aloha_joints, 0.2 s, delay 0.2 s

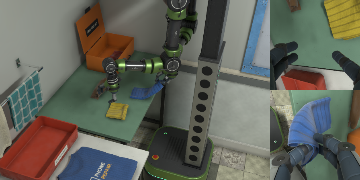R joints -88 -10 101 2 -92 88, 173 98 116, 62 0 -79, 79 0 62, 0, tips 0 -7 146, 12 5 147, -12 5 147. L joints 35 -6 106 -10 -107 -57, 403 401 157, 44 -16 -88, -83 30 -47, 62, tips 0 40 146, 12 -39 147, -12 -39 147. Torso joints 799. Base. Camera -290 1824 1401, 27 -75 -60, -94 -34 1
[0.602, -0.106, 1.855, -0.176, -1.866, -0.987, 0.49, 0.000, 0.040, 0.146, 0.012, -0.039, 0.147, -0.012, -0.039, 0.147, -1.540, -0.167, 1.763, 0.034, -1.597, 1.539, 0.00, 0.000, -0.007, 0.146, 0.012, 0.005, 0.147, -0.012, 0.005, 0.147, 0.799, 0.000, 0.000, 0.000]

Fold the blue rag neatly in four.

[0.602, -0.106, 1.855, -0.176, -1.866, -0.987, 0.49, 0.000, 0.040, 0.146, 0.012, -0.039, 0.147, -0.012, -0.039, 0.147, -1.575, -0.226, 1.923, 0.027, -1.695, 1.575, 0.00, 0.000, 0.016, 0.133, 0.012, -0.013, 0.138, -0.012, -0.014, 0.138, 0.799, 0.000, 0.000, 0.000]
